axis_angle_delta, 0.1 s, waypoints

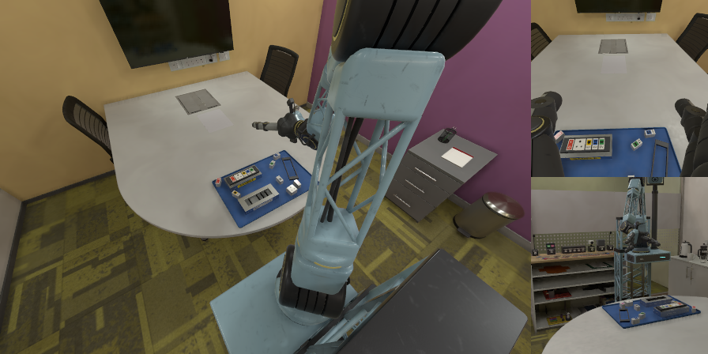R 626 -283 1176, 94 -3 -33, -5 -100 -5, 152, tips 0 -89 176, 30 119 162, 0 87 179, -30 119 162. Camera 6 161 1655, 56 -36 -75, -54 -84 0

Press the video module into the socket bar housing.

position: 1.2 -0.8 -3.5; rotation: -0.59 0.79 0.17 7.3; gripper: 12.8; thumb: 0.0 1.3 -0.1; index: 0.0 0.5 -0.5; middle: 0.0 -1.4 -0.1; ring: 0.0 0.5 -0.5
